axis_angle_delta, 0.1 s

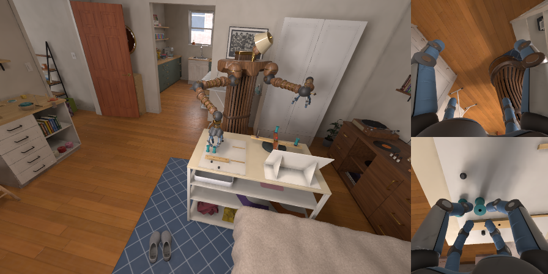R 534 -638 906, 0 0 -100, 99 11 0, 48, tips 0 -34 179, 34 0 179, 0 34 179, -34 0 179. L 251 662 1080, 0 0 -100, 95 -31 0, 195, tips 0 110 179, 110 0 179, 0 -110 179, -110 0 179. Base. Camera 1699 -1247 1790, -78 34 -53, 37 93 6

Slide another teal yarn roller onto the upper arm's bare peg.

right position: 0.1 0.0 -1.1; gripper: 4.8; thumb: 0.0 0.0 0.0; index: 0.0 0.0 0.0; middle: 0.0 0.0 0.0; ring: 0.0 0.0 0.0
left position: 0.0 0.0 0.0; rotation: -1.00 0.02 0.03 0.1
